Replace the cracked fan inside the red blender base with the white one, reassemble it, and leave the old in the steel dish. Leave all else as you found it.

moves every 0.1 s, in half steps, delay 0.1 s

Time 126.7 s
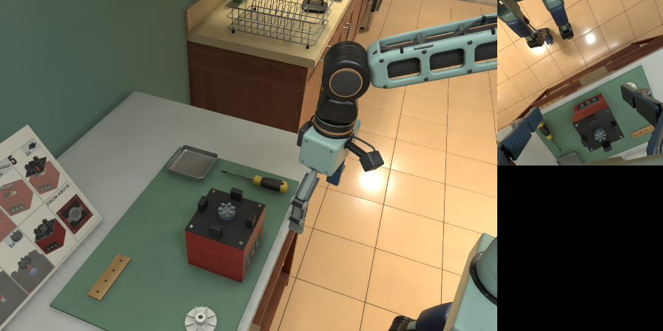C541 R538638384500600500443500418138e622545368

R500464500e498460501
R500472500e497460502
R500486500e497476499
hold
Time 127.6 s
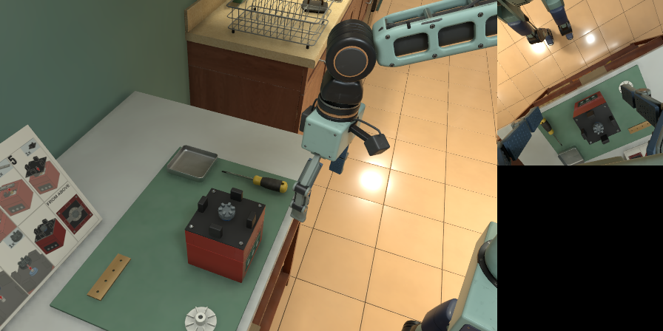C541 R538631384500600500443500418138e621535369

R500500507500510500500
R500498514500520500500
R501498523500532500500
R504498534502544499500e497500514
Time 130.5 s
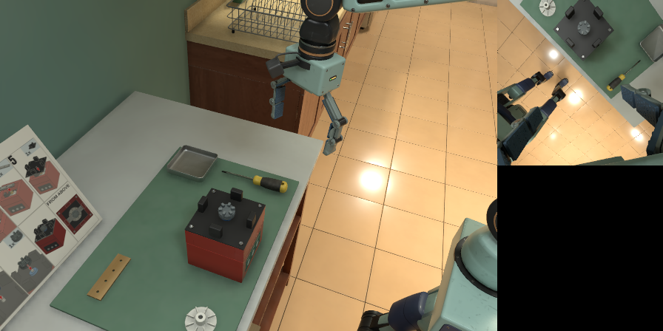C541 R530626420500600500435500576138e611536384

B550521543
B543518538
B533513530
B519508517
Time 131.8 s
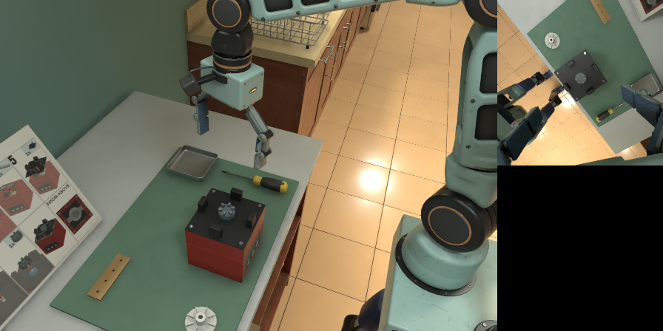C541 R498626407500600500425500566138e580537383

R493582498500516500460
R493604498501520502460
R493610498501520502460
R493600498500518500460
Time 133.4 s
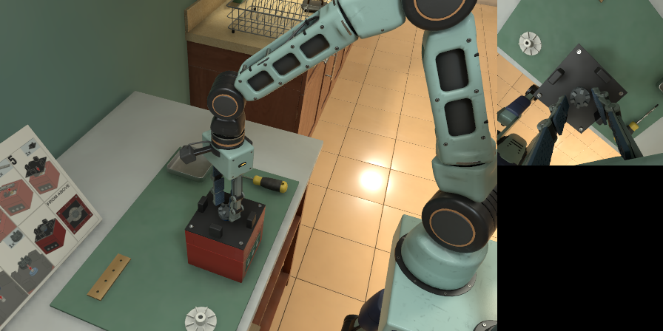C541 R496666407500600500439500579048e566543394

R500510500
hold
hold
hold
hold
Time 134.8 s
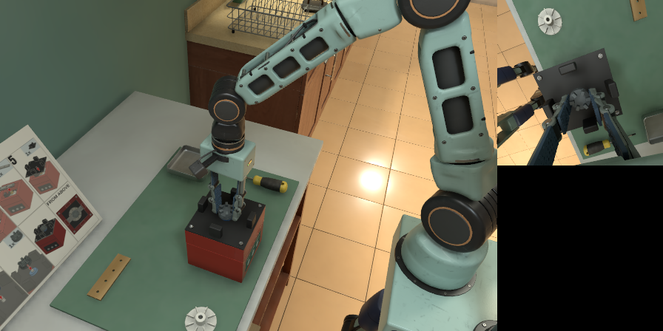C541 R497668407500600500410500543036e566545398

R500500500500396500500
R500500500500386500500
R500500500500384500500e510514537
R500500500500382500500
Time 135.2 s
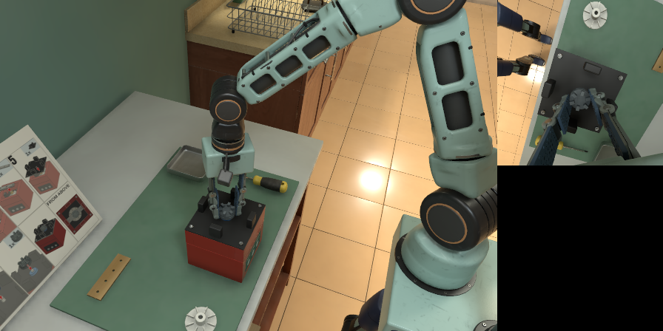C541 R496668407500600500406500466036e567546404

R500500500500384500500
R500500500500384500500e512520542
R500500500500382500500
R500500500500384500500
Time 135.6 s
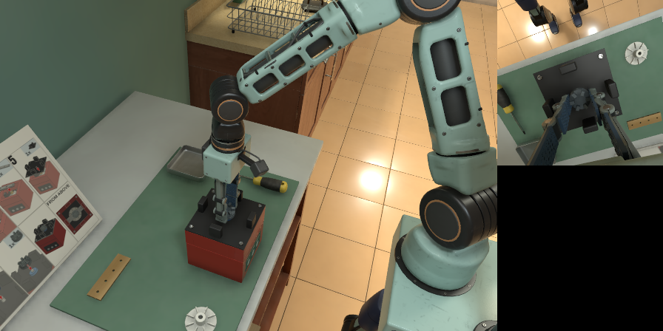C541 R496668407500600500468500405036e570550413

R500500500500384500500e510528548
R500500500500384500500
R500500500500384500500e510534548
R500500500500384500500
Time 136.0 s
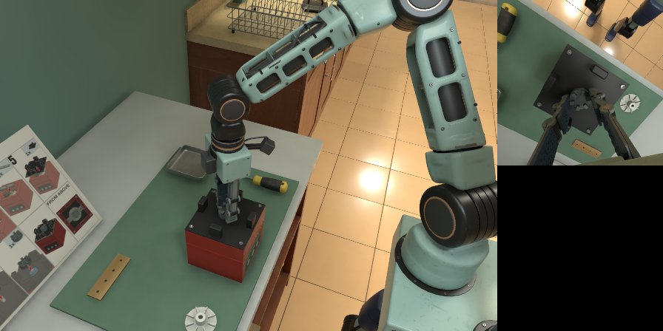C541 R496668407500600500554500416036e572556423

R501500502500382500500e510540548
R501498502500382500500
R501498502498384501500
R500498500500384500500e505546541
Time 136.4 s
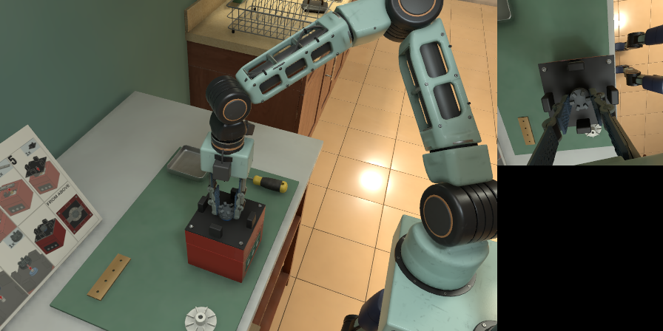C541 R496668407500600500599500489036e573565432

R500498500500382500500
R501498502498382501500
R501498502500384500500e502546533
R501498502500384500500
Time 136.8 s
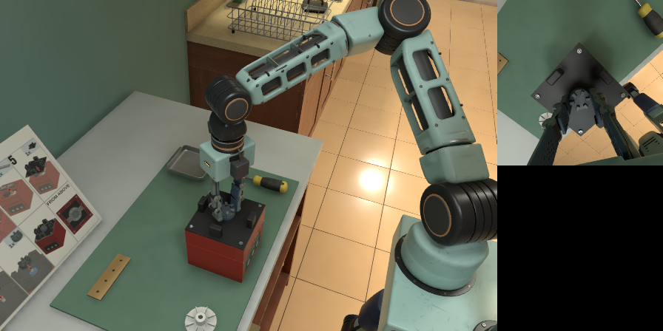C541 R496668407500600500571500570036e574575440

R501498502498390501500
R501498502500422500500
R501498502500458500500
R501498502500482500500
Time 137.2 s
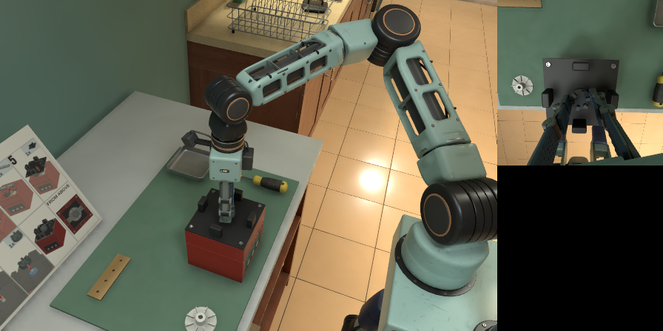C541 R496668407500600500504500600036e573583445

hold
hold
R500500500500500500500
hold
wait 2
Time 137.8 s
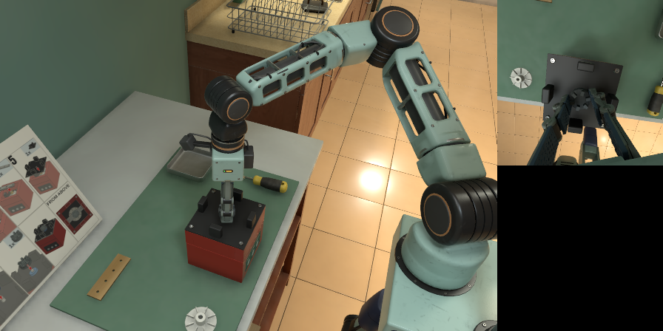C541 R496668407500600500495500600036e573584446

R501500502500550500511
R503500501500598500500e506464483
R503500501500614500500
R500500500498616501500
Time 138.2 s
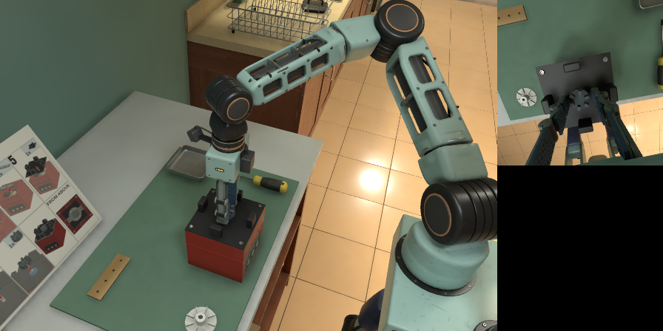C541 R497668407500600500541500591048e574580444

R499498498500614500500e501458470
R500500500500614500500
R500500500500614500500
R500500500500614500500e497458465
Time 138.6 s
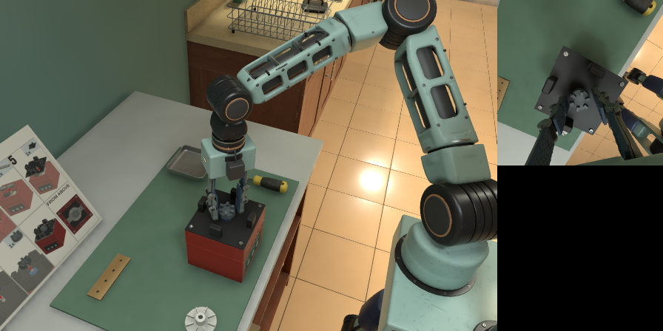C541 R497668408500600500596500527048e574570437

R499500498500616500500
R500500500500616500500
R500498500500614500500e494462457
R500498500498612501500
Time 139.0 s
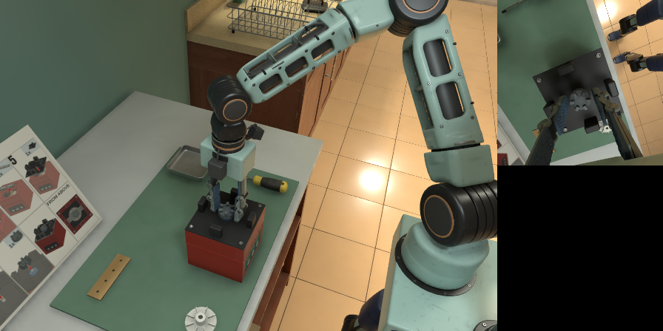C541 R497668407500600500583500444048e573560428

R500500500498614501500
R500500500500614500500e491472456
R499500498500616500500
R500500500500614500500
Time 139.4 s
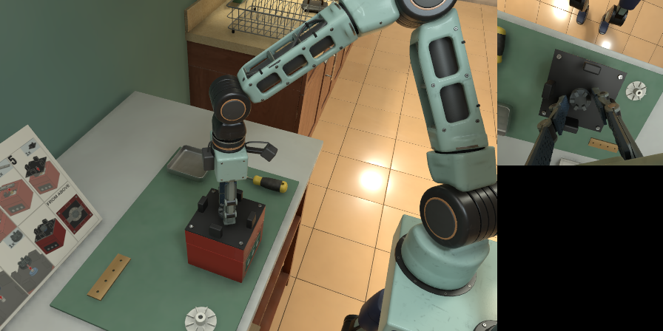C541 R497668407500600500510500400047e571553418

R500500500499614498500
R500498500500614500500e491484465
R500500500500614500500
R503500501500614500500
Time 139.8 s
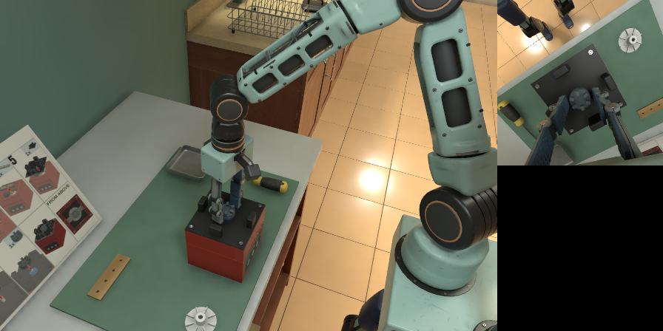C541 R497668407500600500430500429047e569548409

R500500500500614500500
R500500500500614500500e493490471
R500500500500614500500
R500500500500614500500
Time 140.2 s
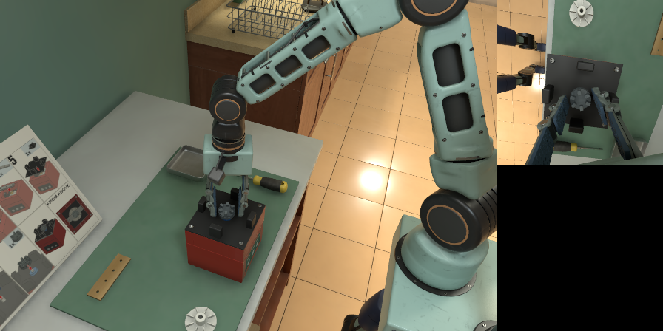C541 R497668407500600500400500508047e567545401

R499500498500614500500
R500500500500598500460
R500498500500518500460e503500501
R500500500500432500460
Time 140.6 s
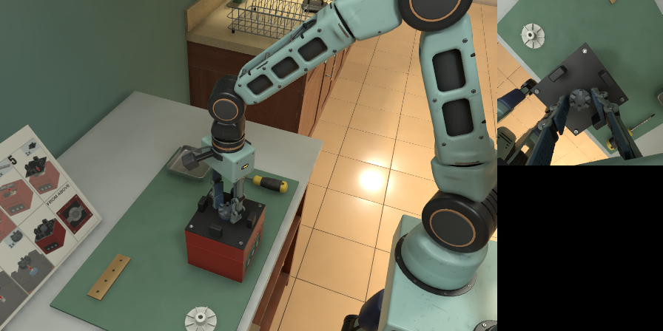C541 R497668407500600500431500572041e565544395

R500500500500392500462
R500500500500384500500
R500500500500384500500e511508534
R500500500500386500500
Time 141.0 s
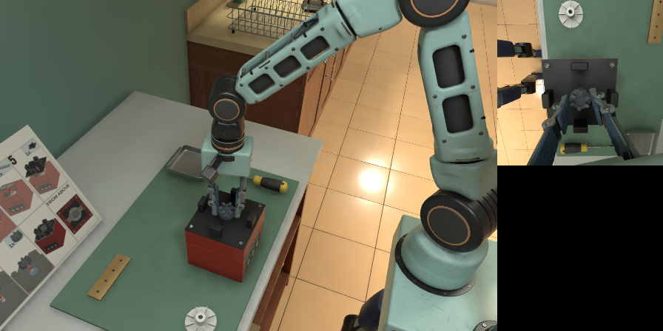C541 R496668407500600500401500512037e566545399

R502500499500384500500
R502500499500386500500e512512536
R502500499500386500500
R503500501498386501500
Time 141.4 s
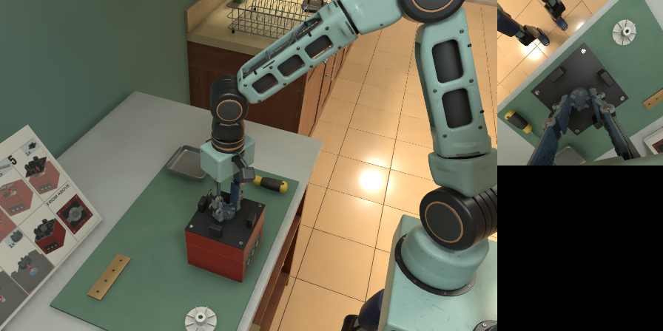C541 R496668407500600501434500424037e568547407

R500500500500384500500e511522545
R500500500500386500500
R500500500500386500500
R502500499500384500500e508530548
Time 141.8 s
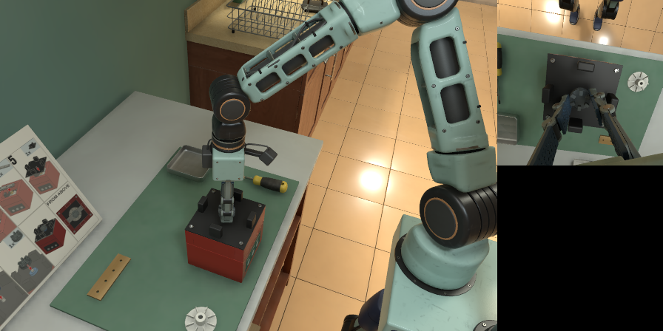C541 R496668407500600500516500401037e571552416

R503500501500386500500
R503500501500386500500e508538548
R502500499500386500500
R502500499500386500500
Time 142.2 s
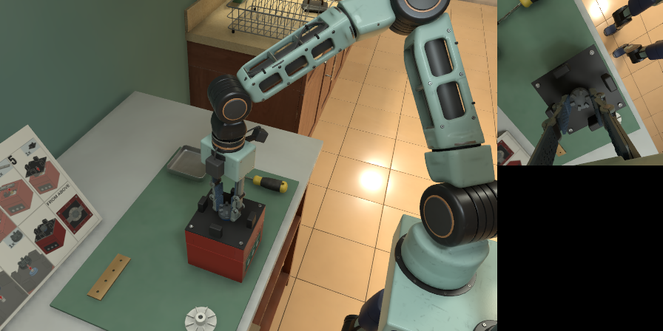C541 R496668407500600500586500449037e573559426

R500500500500386500500e504544543
R500500500500386500500
R501500502500384500500
R501500502500384500500e502546538
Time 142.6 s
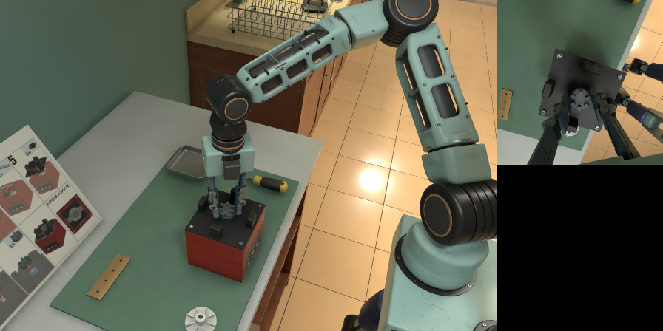C541 R496668407500600500598500522037e574568436

R501500502500386500500
R500500500500386500500e501546530
R502500499500386500500
R500500500500394500500
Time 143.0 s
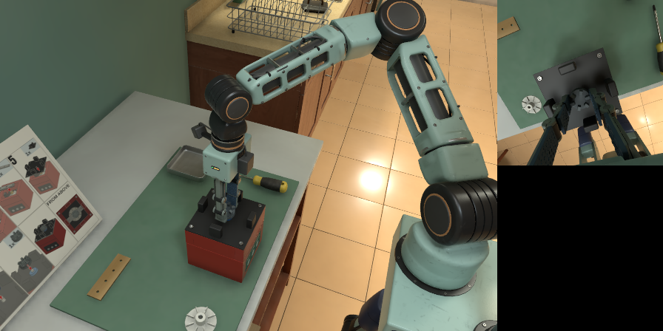C541 R496668407500600500535500594037e574578443

R501500502500434500500e499526515
hold
hold
R500500500500500500500
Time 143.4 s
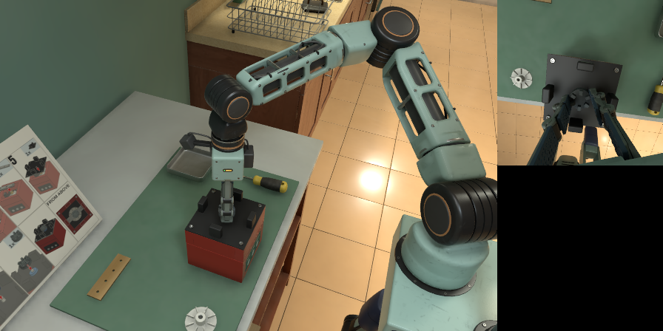C541 R496668407500600500496500600037e573584446

R500500500500508500510
R500500500500548500500
R502500499500592500500e504466481
R502500499500610500500
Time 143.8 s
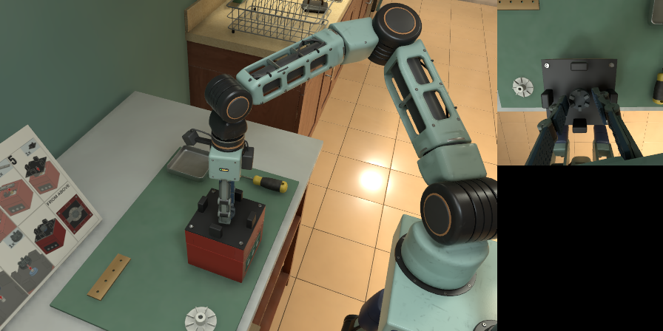C541 R496668407500600500521500598047e573582445

R500500500500614500500
R500500500500616500500e502456471
R499498498500616500500
R500500500500614500500
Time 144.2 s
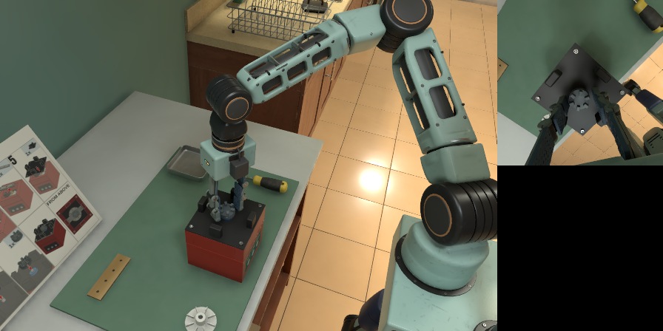C541 R497668407500600500588500547047e574572439

R500500500500614500500e499458464
R500500500500616500500
R500500500500616500500e497460458
R499498498500614500500
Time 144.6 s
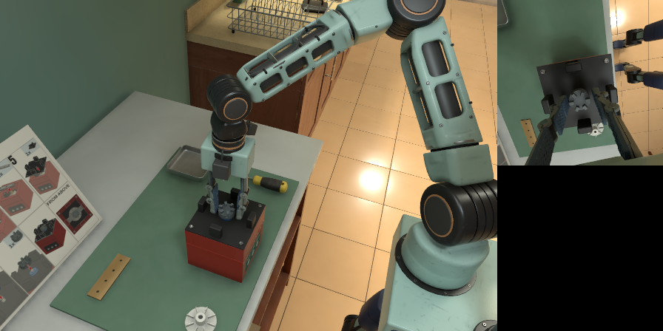C541 R497668407500600500593500462047e573562430

R500500500500614500500e494466457
R498500501500614500500
R500500500500614500500
R500498500500614500500e491472456
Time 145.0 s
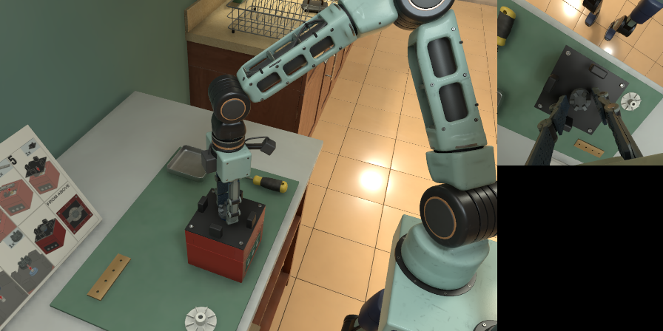C541 R497668407500600500541500409047e572555421

R500500500500614500500
R500500500500612500500
R500500500500614500500e492482462
R500500500500614500500
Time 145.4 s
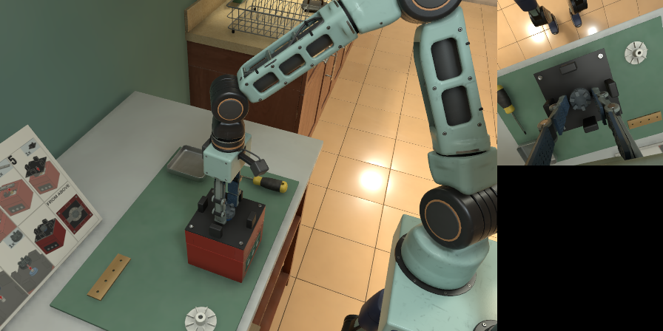C541 R497668407500600500447500415047e569549410

R501500502500614500500
R500498500500614500500
R499500498500614500500e494490472
R500500500500614500500
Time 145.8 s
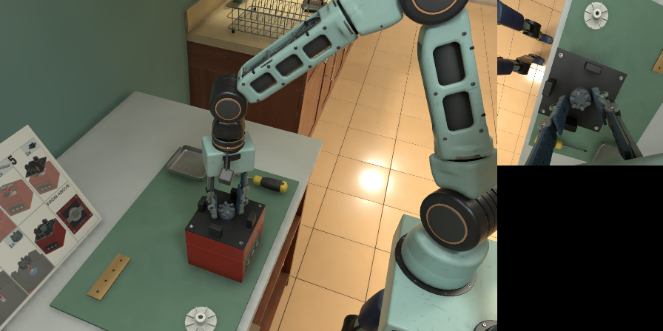C541 R497667407500600500401500486047e567546402

R500500500500614500500
R500500500500614500500
R500500500500598500460
R500500500500518500460e503500501
